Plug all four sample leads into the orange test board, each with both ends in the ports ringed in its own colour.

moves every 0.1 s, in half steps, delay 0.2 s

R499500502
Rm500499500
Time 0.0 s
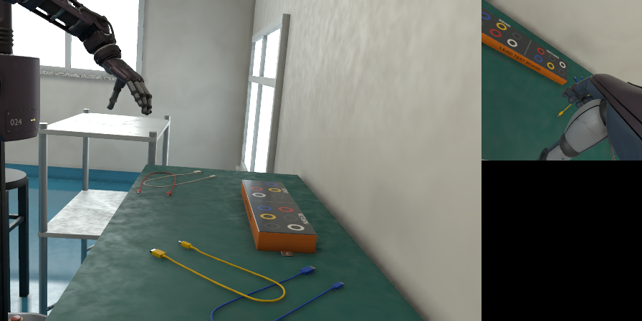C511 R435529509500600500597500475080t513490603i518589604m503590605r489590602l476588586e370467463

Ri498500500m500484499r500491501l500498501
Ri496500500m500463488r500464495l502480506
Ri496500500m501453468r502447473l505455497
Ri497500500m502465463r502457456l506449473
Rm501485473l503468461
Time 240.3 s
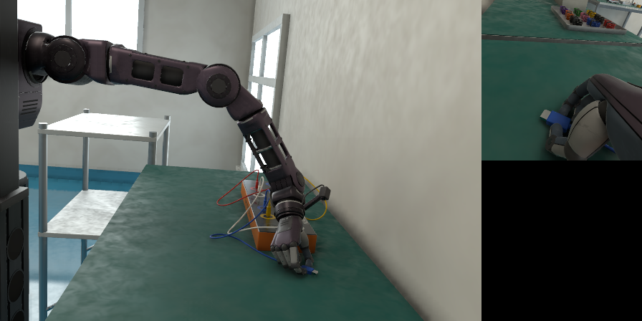C511 R541597447544587476451501413005t516526591i515550593m506536555r492533550l482533545e489508479

R442454477498530499500t501519487i505477482m500501498r500501498
R431468478500540500500t500515490i504480486r500501498
R429476479502544501500t500518488i505478483m500501499l500501499
R428482483501544503500t501521486i505476481r500501499
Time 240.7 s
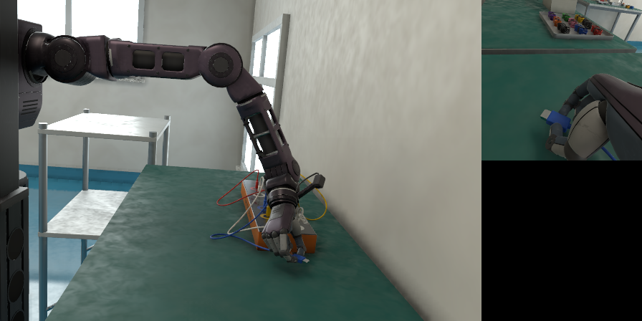C511 R534589444542586472443500418005t516526591i515549593m506537553r492534548l482534543e489498479

R427486485501542503500t502523484i506474478l500501500
R425488490503542503500t503525481i507473475r500501500
R424490492503542503500t503526480i507472473m500500501
R425490497505542504500
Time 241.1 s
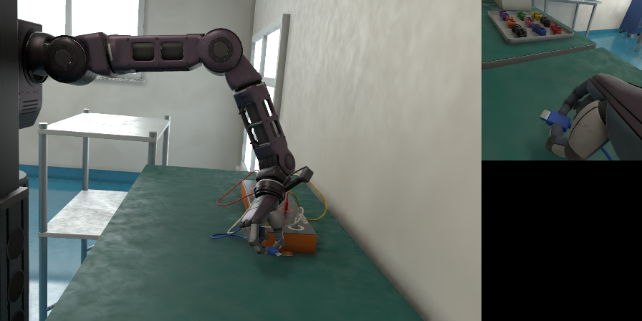C511 R518585439530587461420501440005t516526591i515550593m506538552r492535547l482535542e488491479

R423492500505542504500t502526480e496482488
R422492504505542504500e496482482
R421492508506542502500e496482488
R419492512506542502500e495480490
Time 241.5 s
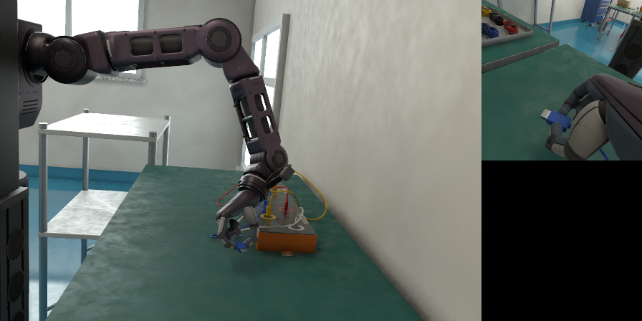C511 R503583438516589457406501465005t516526591i515550593m506538553r492536547l482535543e487487477

R420492516506542502500
R420494522506542502500
R420494527506542500500
R418494533506542500500
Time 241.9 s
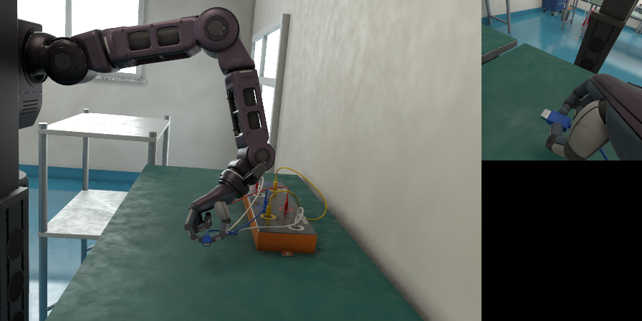C511 R486582441503591458400500493005t516526591i515550593m506538553r492536547l482535543e486482475

R419492537506542500500
R421494544507542498500
R423494549507540498500
R432496554507538498500t501524482i507472475r499501499
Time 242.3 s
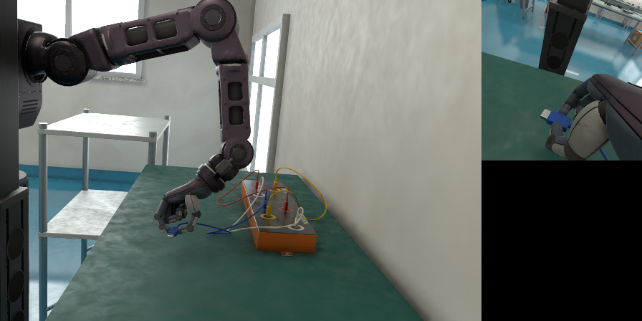C511 R470581447492592463402500522005t516526591i515550593m506538553r492536547l482535543e484478473

R443496554506534500500t501525481i507472474
R463498538504522499500t502526480i508471473
Rt501522484i506473477m500500499
R497500503500502500500t501518488i506476482m500500498r500501499l500501499
